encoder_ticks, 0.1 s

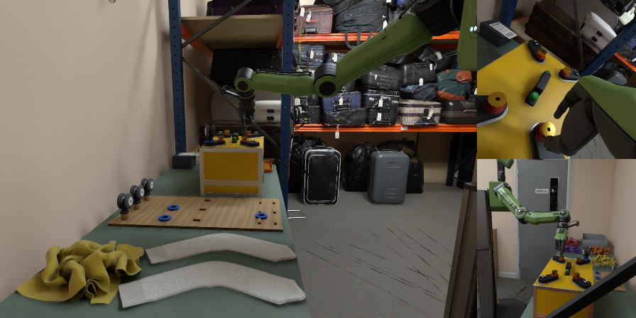R joints 36 48 51 -94 83, 438 -671 259, -1 0 -100, -42 -91 0, 19, tips 15 23 124, 15 70 125, 6 43 74, -10 40 66. Torso joints 890. Base. Camera 818 463 391, -29 -93 -20, -95 30 0
2457,2592,2628,980,2993,19,15,23,124,15,70,125,6,43,74,-10,40,66,890,0,0,2048

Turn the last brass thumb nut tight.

2450,2591,2626,1006,2906,19,15,23,124,15,70,125,6,43,74,-10,40,66,890,0,0,2048
